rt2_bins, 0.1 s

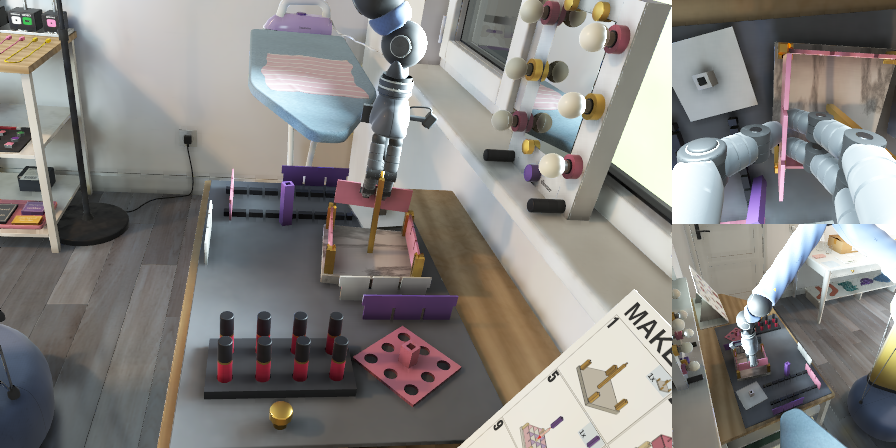R 598 -858 886, -8 0 -100, -80 -60 6, 0, tips 0 -11 176, 15 9 178, -15 10 178. Base. Camera -219 -1343 1337, 71 49 -50, 61 -78 11

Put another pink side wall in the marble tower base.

0 128 128 127 128 128 128 255 128 128 128 128 128 128 128 128 128 128 128 128
